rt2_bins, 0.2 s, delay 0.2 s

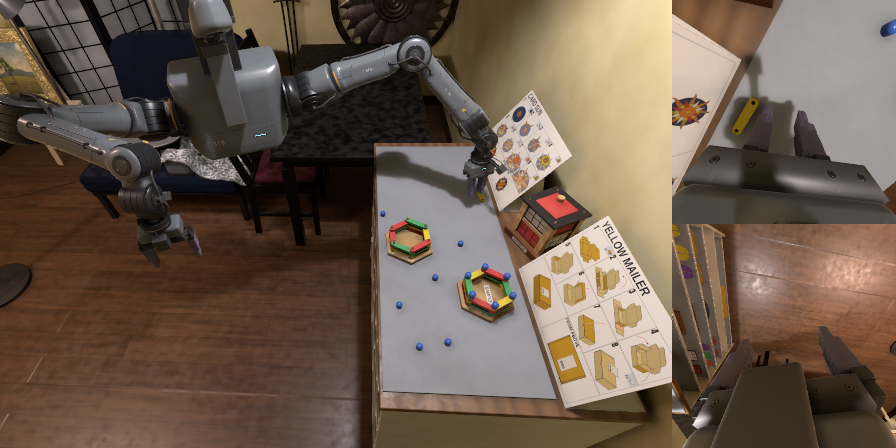R 463 -223 278, 0 0 -100, 0 -100 0, 94. L 324 769 83, 17 1 -99, 6 -100 0, 32. Base. Camera 1121 44 1011, -65 16 -75, 28 96 -4

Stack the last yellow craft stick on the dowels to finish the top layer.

0 128 128 128 128 128 128 0 119 145 120 128 125 100 169 128 128 128
